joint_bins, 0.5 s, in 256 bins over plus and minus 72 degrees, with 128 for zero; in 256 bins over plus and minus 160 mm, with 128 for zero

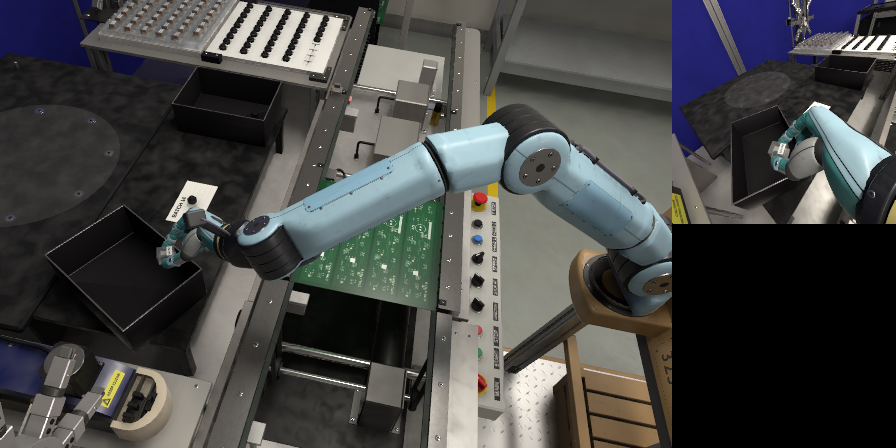R joints -12 49 17 67 100 -47 -27, 1086 150 173, 67 28 -69, 39 -92 1, 9, tips 15 28 124, 16 59 125, 6 45 63, -10 43 56, -22 41 51. Torso joints 521. Camera 765 599 867, 6 -64 -77, -98 -19 8

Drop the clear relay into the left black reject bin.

126 158 136 85 133 130 102 0 128 128 128 128 128 128 128 128 128 128 128 128 128 128 128 128
